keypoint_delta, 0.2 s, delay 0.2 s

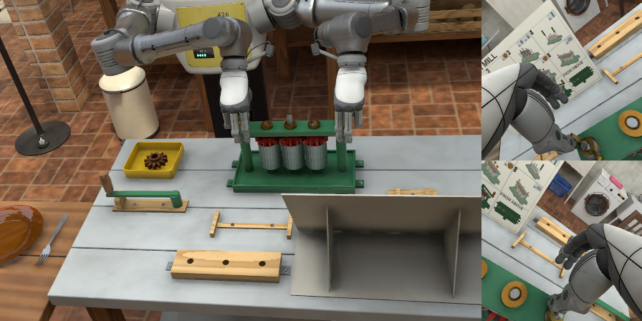R -103 816 1117, 1 100 0, -16 0 -99, 51, tips 13 14 134, 26 82 135, 7 82 135, -11 44 71. L 137 816 1075, 0 100 0, 17 0 99, 53, tips 12 -13 134, 26 -82 136, 7 -82 135, -11 -43 72. Camera 1006, -9 63 77, 99 14 0

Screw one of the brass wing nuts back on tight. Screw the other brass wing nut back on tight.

R500501498494500479502500520t504521497m500500500r500500500 L501500501495501477504500523t504476497i500500500r500500500
